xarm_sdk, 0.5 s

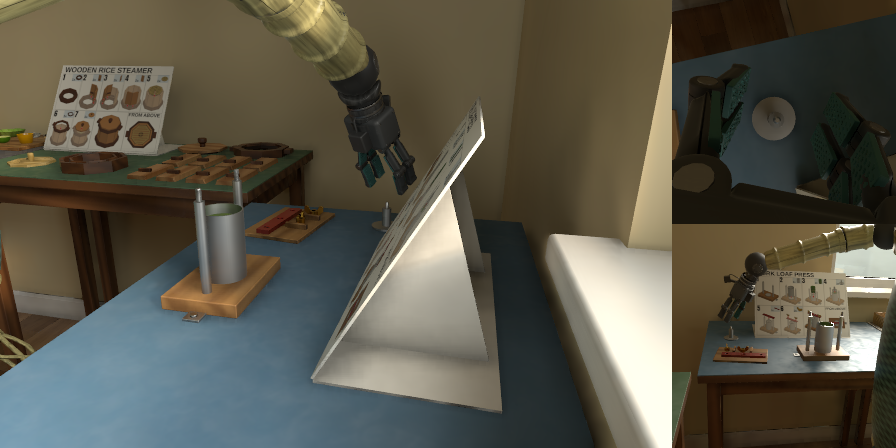R 795 321 101, 31 36 -88, 75 -66 -1, 66. Base. Camera 739 -647 329, -5 95 -32, 100 5 0
arm.set_servo_cartesian([794.8, 320.5, 101.0, -179.6, -28.5, 48.6])
arm.set_gripper_position(498)
base.move(0.0, 0.0, 0.0)

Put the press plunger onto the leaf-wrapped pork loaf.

arm.set_servo_cartesian([796.4, 319.9, 66.2, -180.2, -29.3, 48.8])
arm.set_gripper_position(332)
